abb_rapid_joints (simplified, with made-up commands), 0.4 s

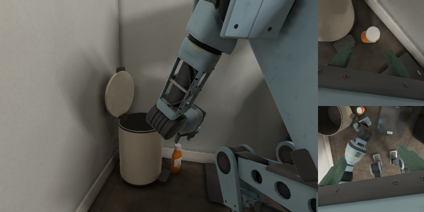R joints 143 -3 -74 85 -83 106 -90, 491 88 755, 0 0 -100, 0 -100 0, 110. L joints 63 18 -52 82 3 -67 65, 560 152 249, 42 9 -90, 23 -97 1, 69. Torso joints 96. Camera -207 456 729, 92 -19 -34, -19 -98 5
T_ROB_R: MoveAbsJ [143.5,-2.8,-74.1,85.2,-83.0,105.8,-89.9], v10, fine, tool0;
T_ROB_R: g_MoveTo 110.0;
T_ROB_L: MoveAbsJ [63.3,18.2,-51.9,81.6,2.7,-67.1,65.0], v10, fine, tool0;
T_ROB_L: g_MoveTo 68.7;
Set_torso [96.0];

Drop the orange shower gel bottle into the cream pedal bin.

T_ROB_L: MoveAbsJ [66.7,15.1,-53.1,67.0,5.0,-55.0,58.8], v150, fine, tool0;
